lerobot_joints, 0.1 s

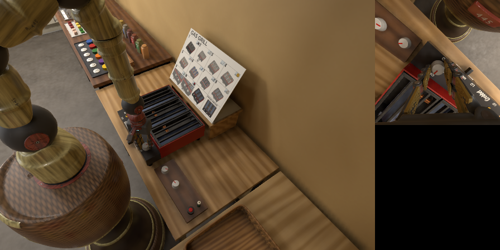R joints 3 4 57 116 1 3 -35, 333 -18 112, 1 0 -100, -52 86 -1, 34. Torso joints 394. Base. Camera 79 -542 946, 45 43 -78, 69 -72 0
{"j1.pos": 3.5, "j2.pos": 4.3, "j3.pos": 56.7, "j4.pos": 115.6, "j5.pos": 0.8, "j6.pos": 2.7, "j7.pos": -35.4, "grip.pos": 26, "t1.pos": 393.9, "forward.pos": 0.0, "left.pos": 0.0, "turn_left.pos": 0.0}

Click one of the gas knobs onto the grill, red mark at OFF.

{"j1.pos": 3.4, "j2.pos": 6.2, "j3.pos": 57.3, "j4.pos": 114.4, "j5.pos": 0.3, "j6.pos": 1.4, "j7.pos": -34.9, "grip.pos": 18, "t1.pos": 393.5, "forward.pos": 0.0, "left.pos": 0.1, "turn_left.pos": 0.0}
